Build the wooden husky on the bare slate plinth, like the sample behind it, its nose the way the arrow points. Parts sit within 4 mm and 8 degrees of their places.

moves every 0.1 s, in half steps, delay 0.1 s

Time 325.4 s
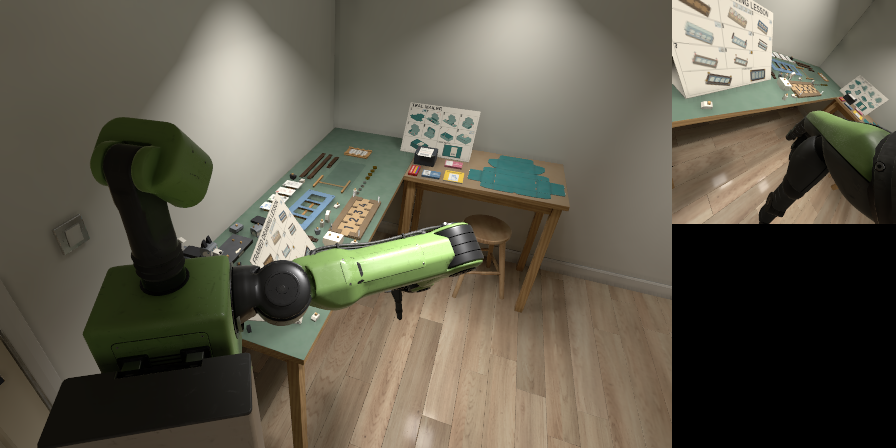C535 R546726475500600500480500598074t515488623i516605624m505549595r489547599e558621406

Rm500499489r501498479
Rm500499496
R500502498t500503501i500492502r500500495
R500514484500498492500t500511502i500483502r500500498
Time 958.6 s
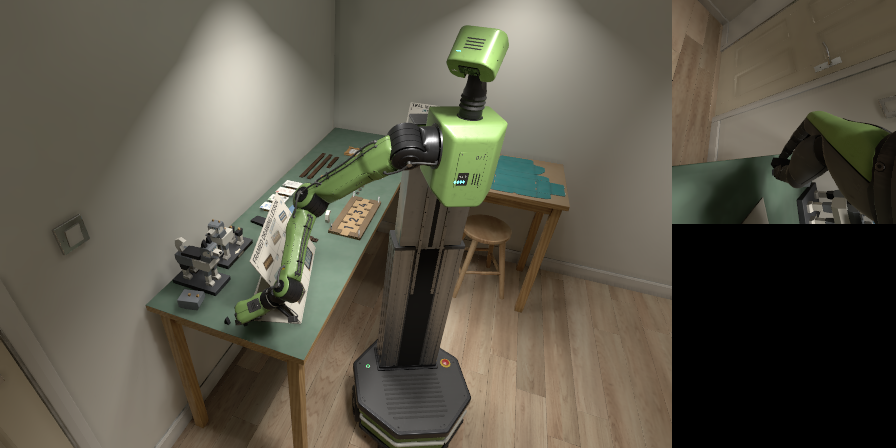C535 R430745468468584544412491453001t516537624i516560625m506545562r490543556e480665519

R498436420502496506500
R500436418502494503500
R500436418
R498434420501496502500
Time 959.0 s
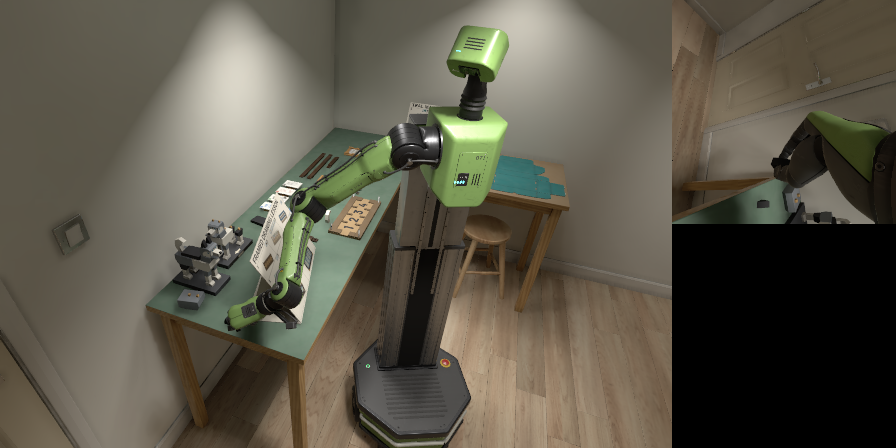C535 R430733453464582544414489450001t516537624i516560625m506545562r490543556e479665512

R498432422500496500500
R500430426502496499500
R501428427503496498500
R502422432502496496500
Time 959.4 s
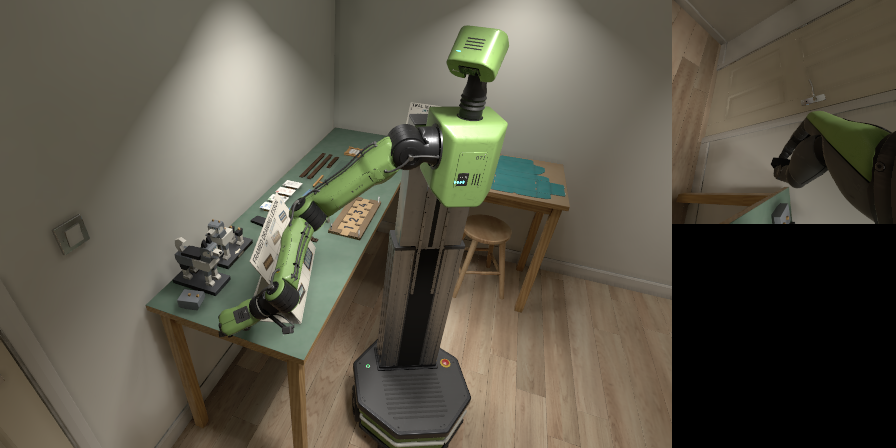C535 R429719436463582544416490447001t516537624i516560625m506545562r490543556e480665500

R501420434500496497500
R502418439500494497500
R504418445501494494500
R503434460502496496500
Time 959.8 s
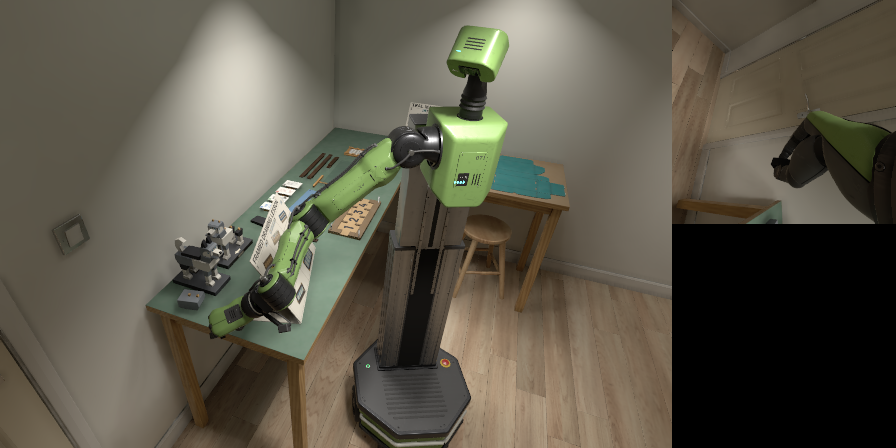C535 R430702422464583543417493444001t516537624i516560625m506545562r490543556e481662488

R504456475500498497500
R502478489
R500492497
hold
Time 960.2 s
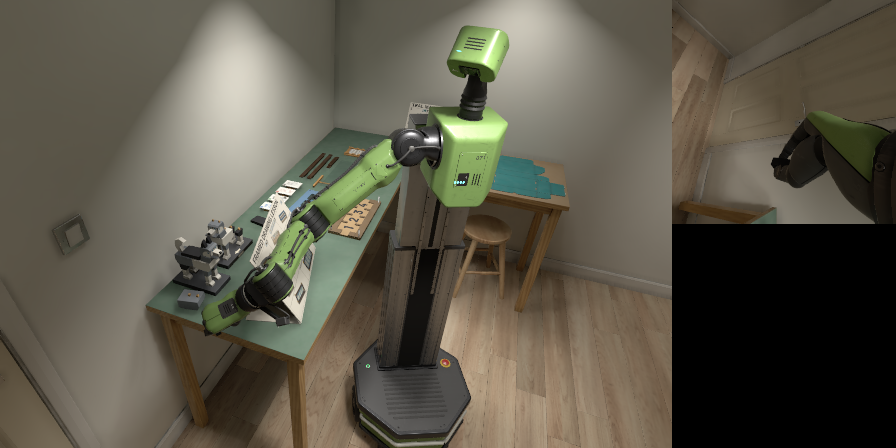C535 R431692415465583543418495443001t516537624i516560625m506545562r490543556e482660482

hold
hold
B502500495
B504500486
B507500475
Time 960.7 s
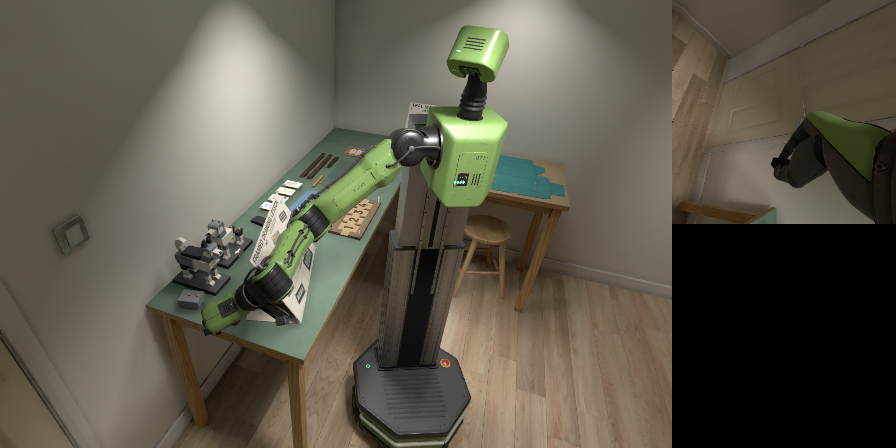C535 R430692417465583543418495443001t516537624i516560625m506545562r490543556e481660483

R498502501 B510500465
B513499456
B516499448
B518499441
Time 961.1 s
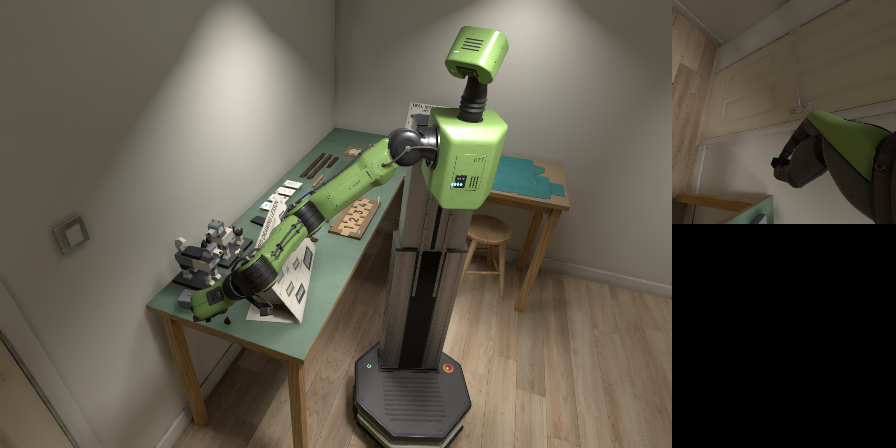C535 R420692428469583546413495451001t516537624i516560625m506545562r490543556e477660488

R499500499 B520499435
R499500501 B522499428
B523498423
B524498420
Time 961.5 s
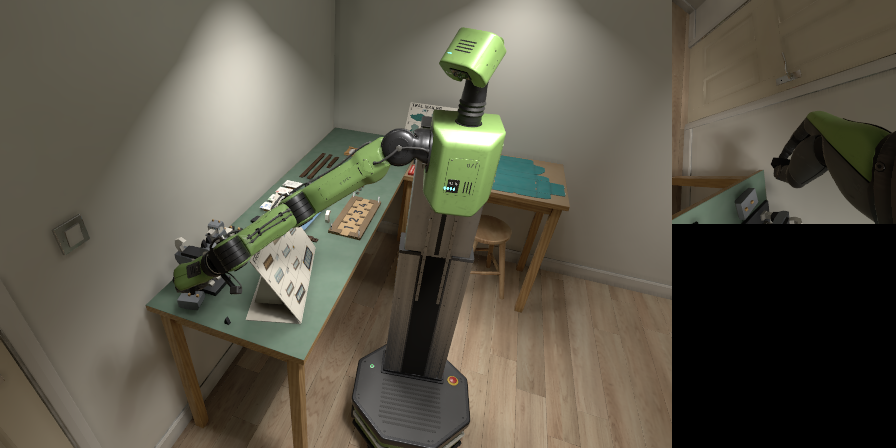C535 R403692453479583551405495468001t516537624i516560625m506545562r490543556e471660502

B525498418
B525498418
B525498417
B524498420
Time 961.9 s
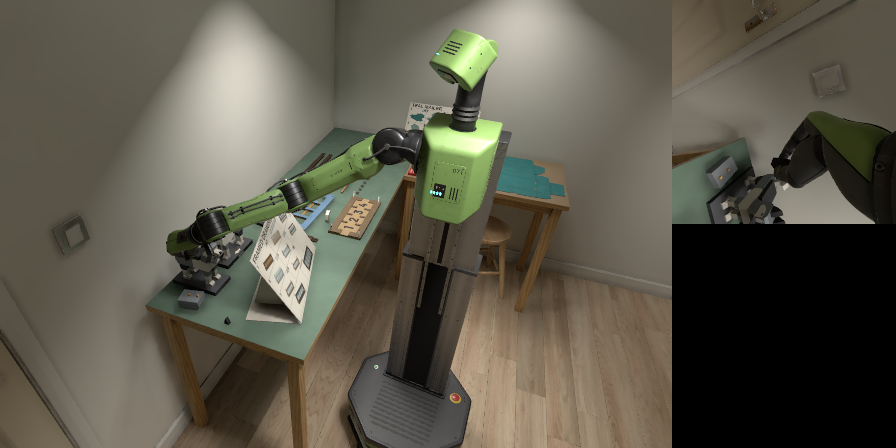C535 R388692494493583555400495495001t516537624i516560625m506545562r490543556e466660525

B523498423
B522498427
B521498433
B519499440
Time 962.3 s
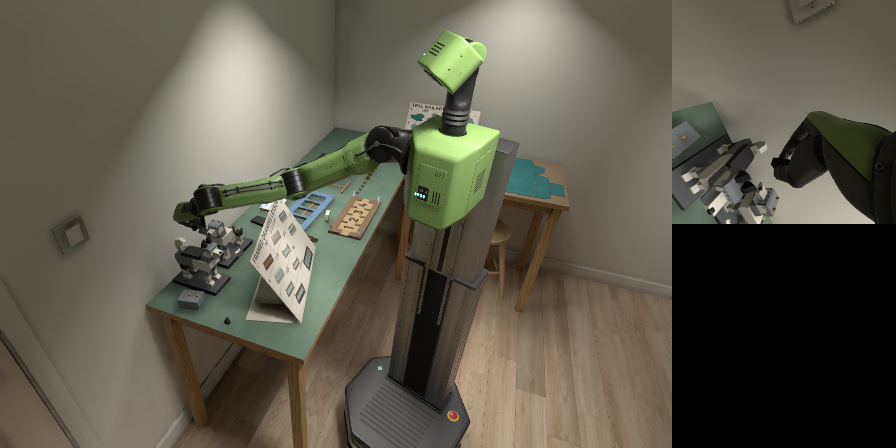C535 R384692527504583555401495515001t516537624i516560625m506545562r490543556e467660539

B516499446
R500498498 B514499454
B511499462
B508499473
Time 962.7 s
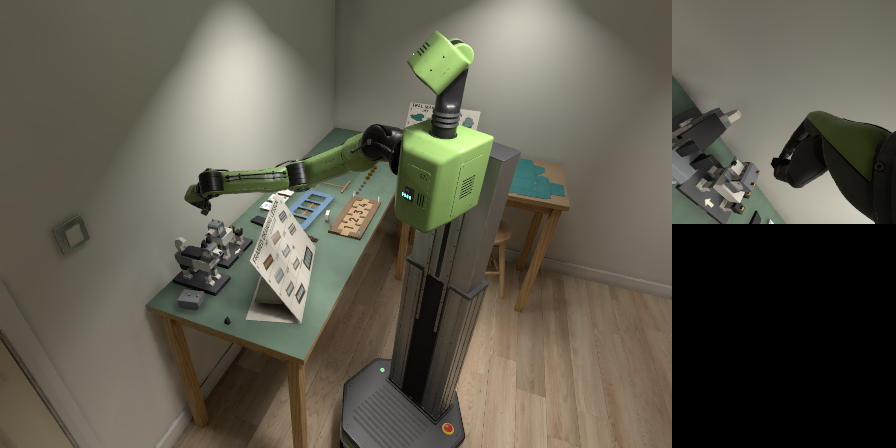C535 R386692553513583554405495531001t516537624i516560625m506545562r490543556e470660551

R502500498 B505499482
R502498496
hold
hold
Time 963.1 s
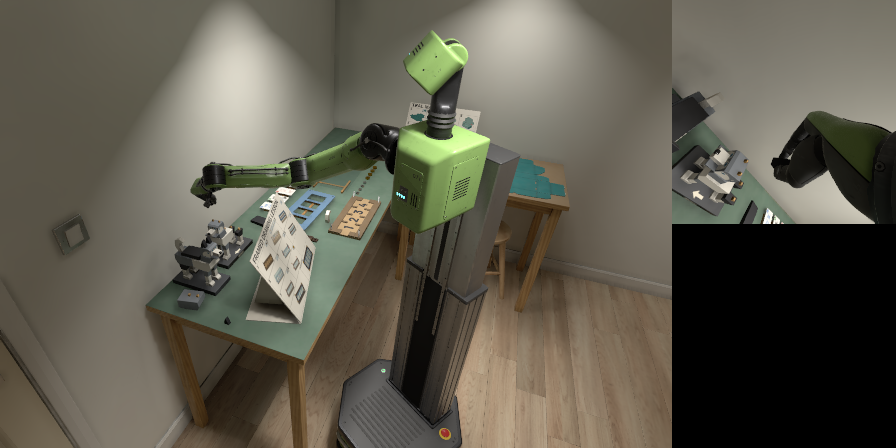C535 R388692561516584553407495536001t516537624i516560625m506545562r490543556e471660555

hold
hold
R494520506498500500500 B500500500
R487542515496498500500
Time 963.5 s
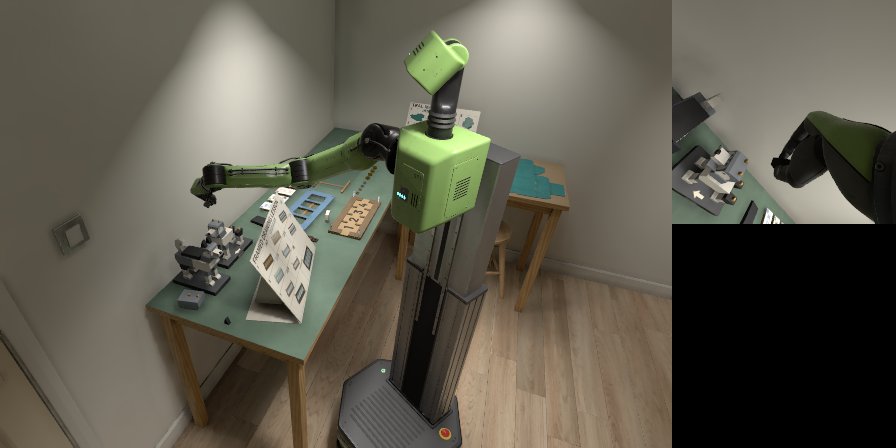C535 R388692561516584553407495536001t516537624i516560625m506545562r490543556e471660555

R483562521494498500500
R483572525494498500500
R489562521494498500500
R495540512
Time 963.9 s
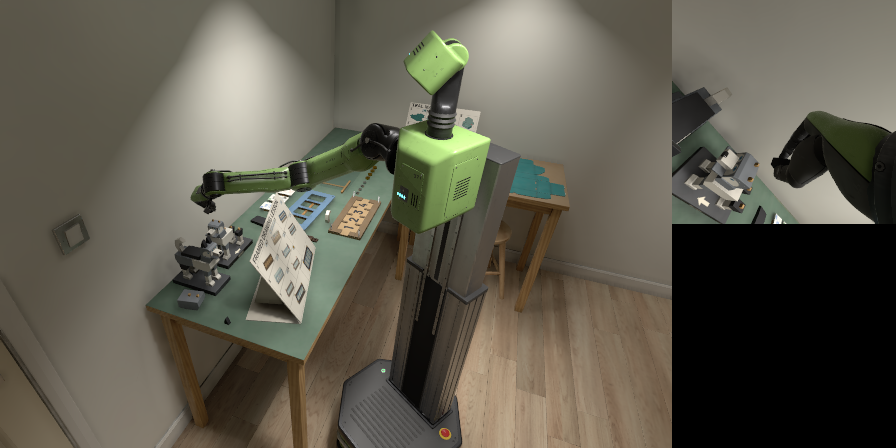C535 R384706566516585549407497536001t516537624i516560625m506545562r490543556e471662553

R498520504498498502500
hold
R500500500
hold
